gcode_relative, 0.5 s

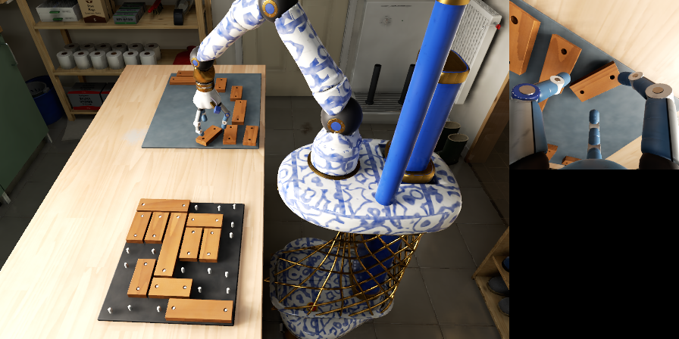R 465 -205 66, 0 0 -100, 100 -1 0, 80, tips 0 -48 147, 42 24 147, -41 24 146. Base. Camera 271 837 822, 3 -73 -68, -100 -2 -1

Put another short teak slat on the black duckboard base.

G91 G1 X-25.4 Y-116.7 Z-0.2 A0.0 B0.0 C0.0 S79.6
